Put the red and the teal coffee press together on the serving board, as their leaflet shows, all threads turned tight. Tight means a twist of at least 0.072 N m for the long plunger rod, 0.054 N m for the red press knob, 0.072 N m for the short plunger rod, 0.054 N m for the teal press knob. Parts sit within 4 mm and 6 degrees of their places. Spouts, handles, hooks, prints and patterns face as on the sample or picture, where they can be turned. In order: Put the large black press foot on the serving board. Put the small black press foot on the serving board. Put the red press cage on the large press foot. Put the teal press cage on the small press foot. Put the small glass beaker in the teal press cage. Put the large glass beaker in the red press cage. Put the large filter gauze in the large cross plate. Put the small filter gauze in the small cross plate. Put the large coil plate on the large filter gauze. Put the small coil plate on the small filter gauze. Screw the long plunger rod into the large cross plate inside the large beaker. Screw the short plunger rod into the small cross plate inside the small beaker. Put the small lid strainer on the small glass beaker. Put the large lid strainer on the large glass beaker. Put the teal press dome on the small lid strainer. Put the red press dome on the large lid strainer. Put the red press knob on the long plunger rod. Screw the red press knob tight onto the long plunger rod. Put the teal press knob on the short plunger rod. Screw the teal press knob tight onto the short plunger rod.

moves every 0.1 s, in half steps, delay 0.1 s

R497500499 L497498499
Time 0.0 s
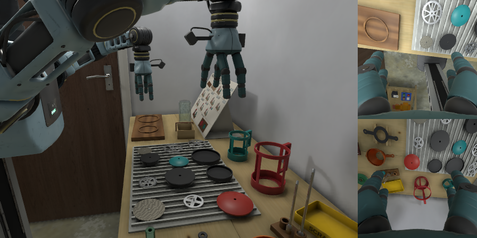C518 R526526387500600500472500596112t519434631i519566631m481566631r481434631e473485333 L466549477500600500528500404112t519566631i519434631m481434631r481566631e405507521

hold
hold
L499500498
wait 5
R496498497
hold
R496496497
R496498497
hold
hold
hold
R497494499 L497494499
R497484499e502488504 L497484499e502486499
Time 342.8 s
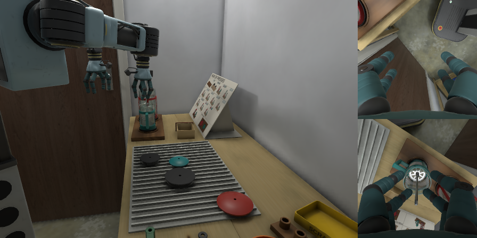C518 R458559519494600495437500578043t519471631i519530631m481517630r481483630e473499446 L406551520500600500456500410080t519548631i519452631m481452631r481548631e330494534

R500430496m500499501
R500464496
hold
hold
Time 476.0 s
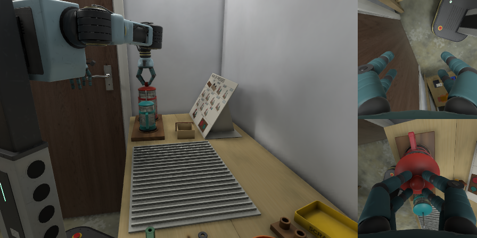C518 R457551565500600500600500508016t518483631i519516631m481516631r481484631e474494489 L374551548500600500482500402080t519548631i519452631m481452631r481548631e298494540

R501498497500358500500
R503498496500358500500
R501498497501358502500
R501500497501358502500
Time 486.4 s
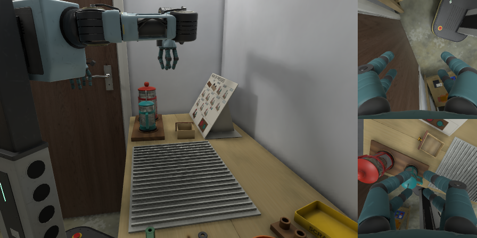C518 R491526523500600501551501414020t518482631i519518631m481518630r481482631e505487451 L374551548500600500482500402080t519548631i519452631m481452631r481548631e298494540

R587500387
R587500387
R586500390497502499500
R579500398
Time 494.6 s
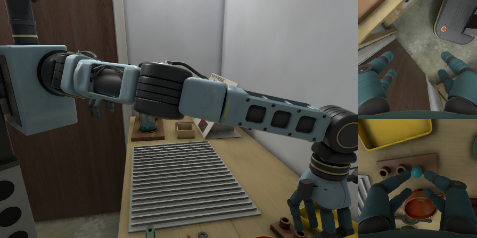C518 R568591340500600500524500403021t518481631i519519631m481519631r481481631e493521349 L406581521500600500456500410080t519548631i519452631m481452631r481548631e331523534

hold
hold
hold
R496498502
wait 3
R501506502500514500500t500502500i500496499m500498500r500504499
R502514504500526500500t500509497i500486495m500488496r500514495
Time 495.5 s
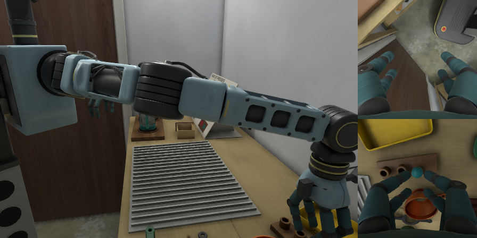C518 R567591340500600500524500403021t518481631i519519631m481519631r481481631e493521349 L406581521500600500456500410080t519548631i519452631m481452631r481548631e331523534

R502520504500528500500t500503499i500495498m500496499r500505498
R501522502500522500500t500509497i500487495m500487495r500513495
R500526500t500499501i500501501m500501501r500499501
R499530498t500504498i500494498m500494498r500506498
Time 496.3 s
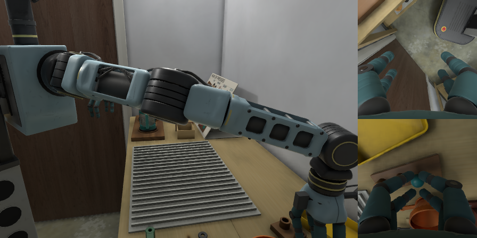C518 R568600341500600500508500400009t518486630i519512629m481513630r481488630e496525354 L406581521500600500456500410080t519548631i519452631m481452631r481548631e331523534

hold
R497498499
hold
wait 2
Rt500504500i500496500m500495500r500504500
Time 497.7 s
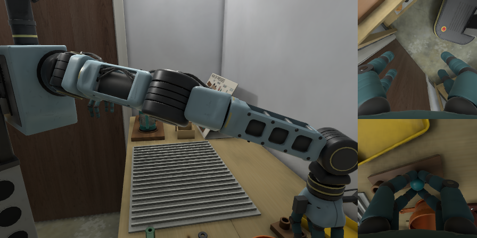C518 R568602341500600500508500400000t519493631i519509631m481507632r481492631e496526355 L406581521500600500456500410080t519548631i519452631m481452631r481548631e331523534

Rt500523485i500466476m500465474r500535475
Rt500525484i500464473m500463471r500537472
hold
Rt499523485
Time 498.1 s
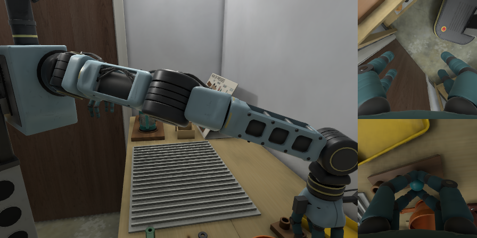C518 R568602341500600500508500400000t519496630i519506630m481504630r481494630e496526355 L406581521500600500456500410080t519548631i519452631m481452631r481548631e331523534

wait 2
R495464503500498500500
R491432512500494500500
R474416541502486499500
R456420571502476499500
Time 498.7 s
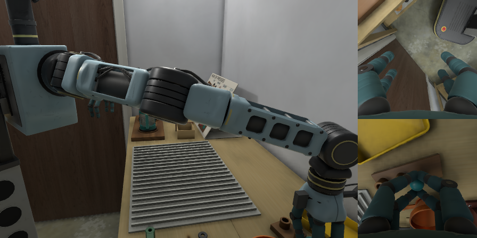C518 R568597341500600500509500400000t519496630i519506630m481504630r481495630e494523352 L406581521500600500456500410080t519548631i519452631m481452631r481548631e331523534

R441436597500466500500
R434448613500460500500
R430460619501458502500
R429464622501456502500e478490480
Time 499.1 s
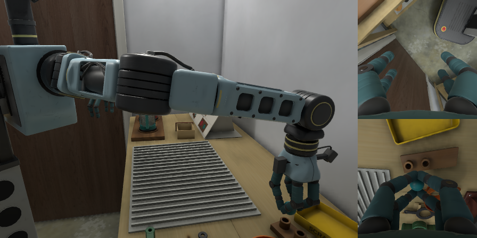C518 R560585356501600500527499404000t519496630i519506630m481504630r481495630e486516341 L406581521500600500456500410080t519548631i519452631m481452631r481548631e331523534

R429466622501452502500e487498489
R429466622503450501500e495502496
R429468622503448501500
R429468622502446504500
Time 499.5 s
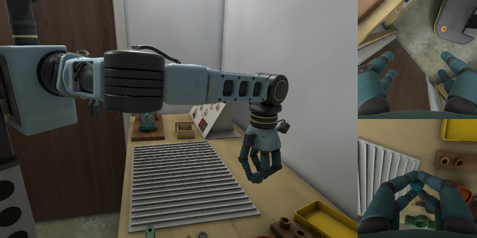C518 R548579377501600499552499415000t519496630i519506630m481504630r481495630e482515338 L406581521500600500456500410080t519548631i519452631m481452631r481548631e331523534

R429468622501444502500
R429468622501444502500
R429468622501442502500
R429468622501440502500
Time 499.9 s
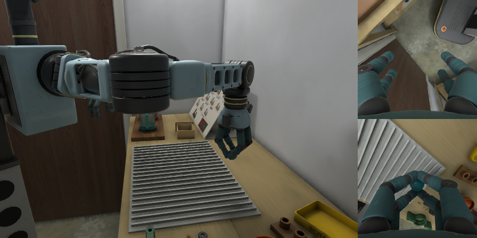C518 R537574398501600500577499436000t519496630i519505630m481504630r481495630e485516341 L406581521500600500456500410080t519548631i519452631m481452631r481548631e331523534

R428468620501440502500
R428468620501440502500
R428468620501440502500
R430468619501438502500
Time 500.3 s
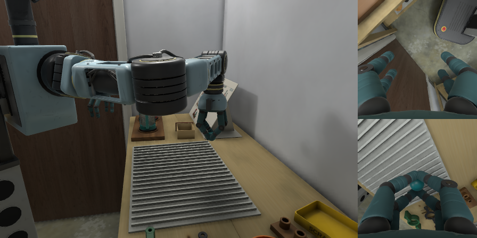C518 R525568419501600500594499467000t519496630i519505630m481504630r481495630e493518349 L406581521500600500456500410080t519548631i519452631m481452631r481548631e331523534

R430468619501440502500e551512595
R430468619501440502500e546506607
R430466619500440500500
R432466618502440499500
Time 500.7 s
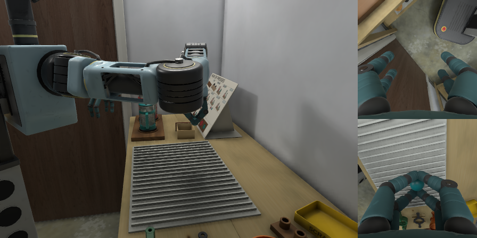C518 R513563440500600500600500503000t519496630i519505630m481504630r481495630e502521365 L406581521500600500456500410080t519548631i519452631m481452631r481548631e331523534

R432468618503442501500
R432468618503442501500
R429468618501444502500
R429468618500444500500e491470627 Le500502500
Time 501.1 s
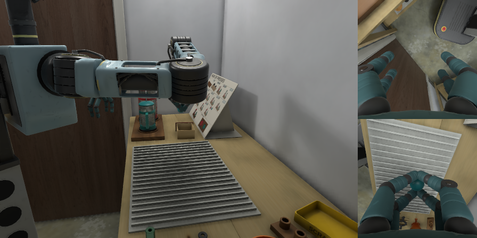C518 R502558461500600500593500538000t519496630i519505630m481504630r481495630e506521387 L406581521500600500456500410080t519548631i519452631m481452631r481548631e331523534

R429468618502446499500e481460621
R432466618502448499500e470448621
R434466617502450499500e458454620
R434466617503452501500
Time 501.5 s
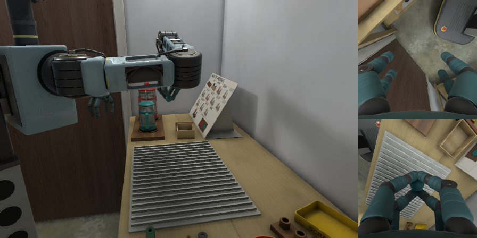C518 R490552482500600499575501566000t519496630i519505630m481504630r481495630e503516409 L406581521500600500456500410080t519548631i519452631m481452631r481548631e331524534

R434468617503456501500
R434470617503458501500
R434470615502462499500
R438474608504466498500
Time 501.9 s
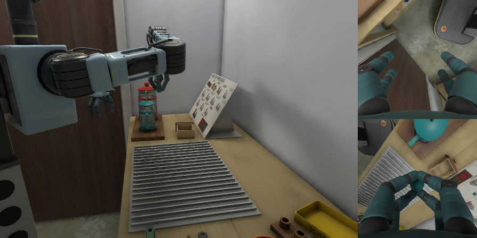C518 R478546503499600499554501584000t519496630i519506630m481504630r481495630e493509430 L406581521500600500456500410080t519548631i519452631m481452631r481548631e331524534

R448486589504472498500
R463498566504480500500
R480504535
R494502514503496501500
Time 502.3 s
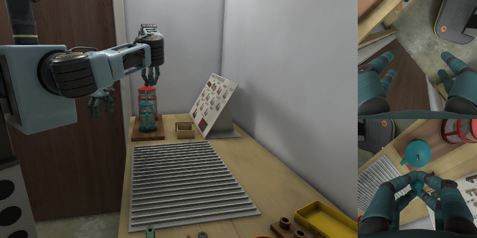C518 R468544520500600499538501593000t519496630i519506630m481504630r481495630e476506445 L406581522500600500456500410080t519548631i519452631m481452631r481548631e331524534

hold
R501498497502500499500
hold
hold
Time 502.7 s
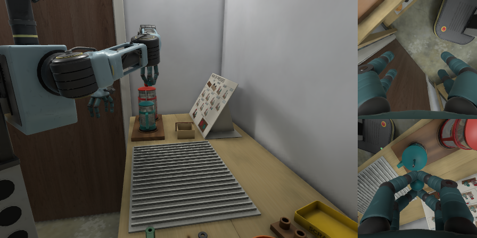C518 R467544522500600500536500593000t519496630i519505630m481504630r481495630e473506447 L406581521500600500456500410080t519548631i519452631m481452631r481548631e331524534

hold
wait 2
R503500494
hold
R503500494
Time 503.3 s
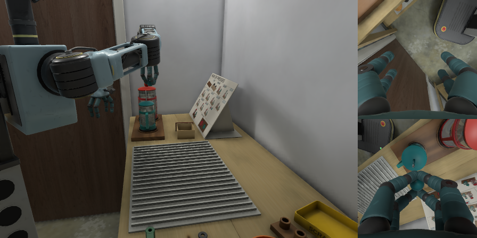C518 R467544522500600500536500593000t519496630i519505630m481504630r481495630e474506447 L406581521500600500456500410080t519548631i519452631m481452631r481548631e331524534

hold
hold
R497500495500496500500
R489502497500482500500
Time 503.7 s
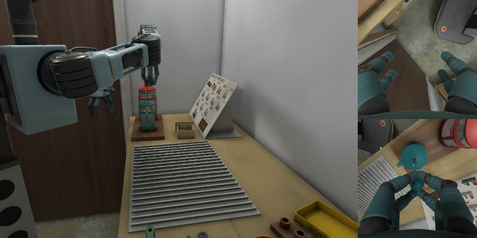C518 R468544521500600500536500593000t519496630i519506630m481504630r481495630e474506447 L406581521500600500456500410080t519548631i519452631m481452631r481548631e331524534

R478506498500468500500
R474508498500460500500
R474510498500462500500
R478510498498468501500
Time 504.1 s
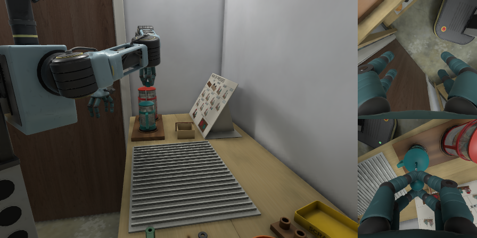C518 R464545522500600500519500598000t519496630i519505630m481504630r481495630e474507447 L406581521500600500456500410080t519548631i519452631m481452631r481548631e331524534

R483510498499474503500
R489510497501482502500
R493510495500488500500
R497510495500494500500
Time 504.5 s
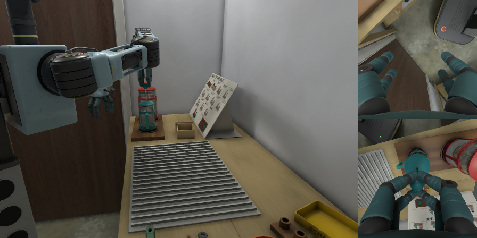C518 R462547522500600500504500600000t519496630i519505630m481504630r481495630e473508448 L406581521500600500456500410080t519548631i519452631m481452631r481548631e331524534

R498512496
R498514496
R501516497
hold
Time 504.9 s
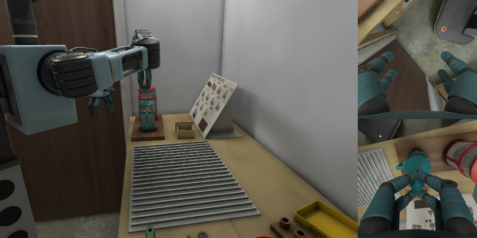C518 R461549522500600499502501600000t519496630i519505630m481504630r481495630e474509448 L406581521500600500456500410080t519548631i519452631m481452631r481548631e331524534

hold
hold
hold
hold
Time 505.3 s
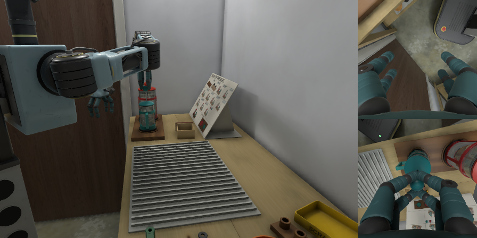C518 R461550522500600500502500600000t519496630i519505630m481504630r481495630e474509447 L406581521500600500456500410080t519548631i519452631m481452631r481548631e331524534

hold
R500520496
R501538497
R501552497
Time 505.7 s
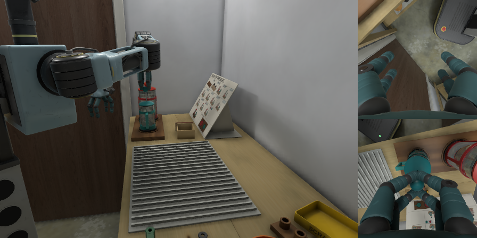C518 R461552522500600500502500600000t519496630i519505630m481504630r481495630e474509447 L406581521500600500456500410080t519548631i519452631m481452631r481548631e331524534

R502552499
R501544497
R501532497
R501522497
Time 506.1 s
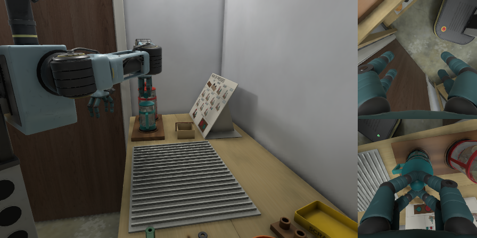C518 R461559522500600499502501600000t519496630i519505630m481504630r481495630e475513447 L406581521500600500456500410080t519548631i519452631m481452631r481548631e331524534

R501518497
R501514497
Rr500535473
hold
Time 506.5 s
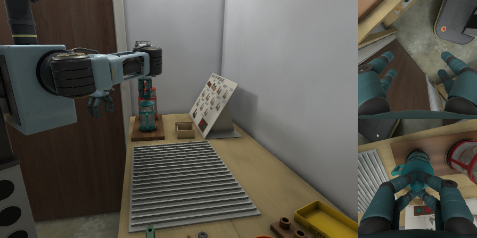C518 R461561522500600500502500600000t519496629i519505630m481504630r481495630e476514447 L406581521500600500456500410080t519548631i519452631m481452631r481548631e331523534

hold
R503510496t499520487i500468477m500468475r500532476
Rt499509495i500483490m500483489r500518489
Rt500495500i500501499m500503499r500499499
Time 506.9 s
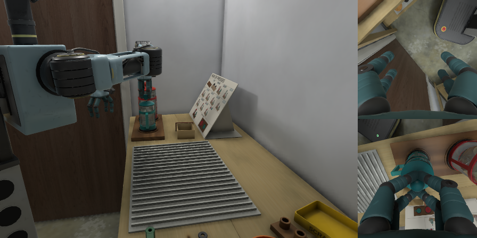C518 R461561522500600500502500600000t519496629i519506630m481504630r481495630e476515447 L406581521500600500456500410080t519548631i519452631m481452631r481548631e331524534

Rt500490502i500509501m500510501r500491501
hold
Rt499493501i500508501m500507501r500492501
Rt499498500
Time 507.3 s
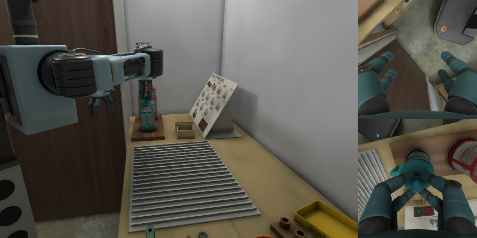C518 R462563522499600499502501600010t519487631i519513631m481512631r481487631e476515447 L406581522500600500456500410080t519548631i519452631m481452631r481548631e331524534

Ri500501500r500499500
hold
hold
R501490497
R500482496
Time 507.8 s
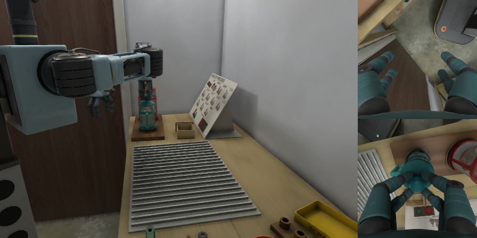C518 R462562522499600499502501600013t518485631i519515631m481515631r481485631e476515447 L406581521500600500456500410080t519548631i519452631m481452631r481548631e331524534

R498482496
hold
hold
hold
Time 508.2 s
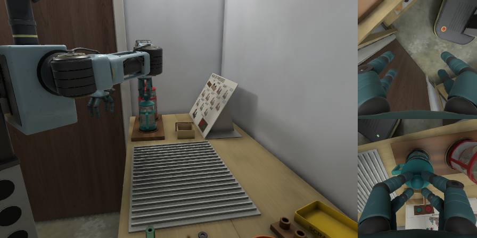C518 R461560522500600499502501600013t518485631i519515631m481515631r481485631e476514447 L406581521500600500456500410080t519548631i519452631m481452631r481548631e331524534

Rt500505500i500496500m500495500r500505500
hold
Rt500505500i500496500m500495500r500505500
Rt500505500i500496500m500495500r500505500
Rt500505500i500496500m500495500r500505500
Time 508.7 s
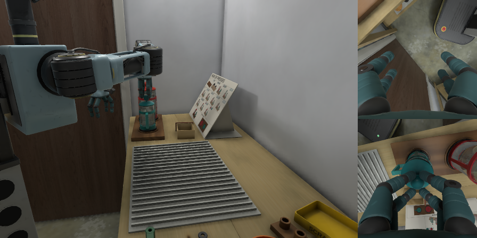C518 R461560522500600499502501600004t518491631i519511631m481510631r481490631e476514447 L406581521500600500456500410080t519548631i519452631m481452631r481548631e331524534

Rt500504500i500496500m500495500r500505500
Ri500496501
Rt500504498i500495498m500493497r500506497
R501500497t500512494i500483491m500481490r500518490
Rt500519490i500474484m500472483r500527483
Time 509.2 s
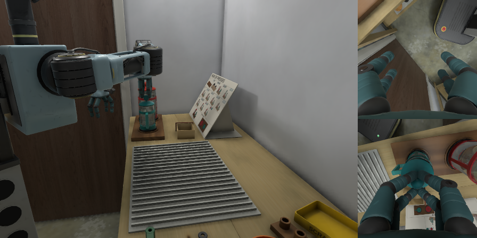C518 R461560522500600499502501600000t518495631i519507631m481506632r481494631e476514447 L406581521500600500456500410080t519548631i519452631m481452631r481548631e331524534

Rt500520488i500472481m500470480r500529481
Rt500519489i500474483m500472481r500528482
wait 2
R500504496
R500508496
R501512497m500472482
R501514497t500520488i500470480m500469478r500530479
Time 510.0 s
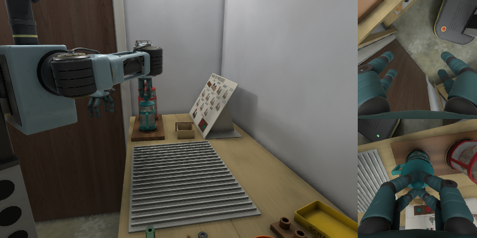C518 R461560522500600500502500600000t518496630i519506631m481505631r481495631e476514447 L406581521500600500456500410080t519548631i519452631m481452631r481548631e331523534

Rt500522485i500467476m500466474r500533475
Rt500524484i500465473m500464471r500536472
hold
hold
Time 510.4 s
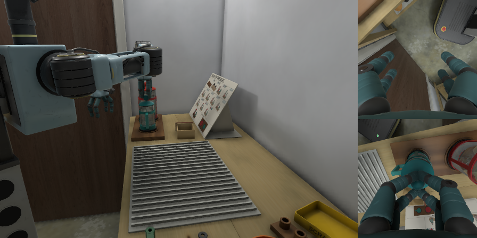C518 R461561522500600500502500600000t518497630i519506631m481505631r481495630e476514447 L406581521500600500456500410080t519548631i519452631m481452631r481548631e331524534

R501508497500550500500
R501506497500598500500
R501506497500634500500
R503506496500646500500
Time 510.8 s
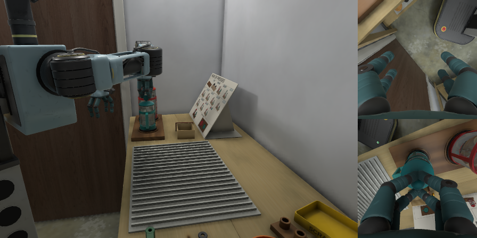C518 R461561522500600500526500597000t518497630i519506631m481505631r481495630e476514447 L406581521500600500456500410080t519548631i519452631m481452631r481548631e331524534

R503506496500650500500
R503506496500650500500
R501506497500650500500
R501506497500650500500
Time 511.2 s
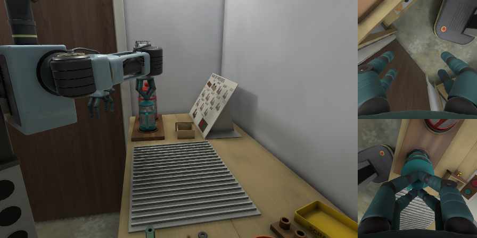C518 R461561522500600500591500542000t518497630i519506631m481505631r481495630e476514447 L406581521500600500456500410080t519548631i519452631m481452631r481548631e331524534

R503506496500650500500
R503506496500650500500
R503506496500650500500
R500506496500650500500
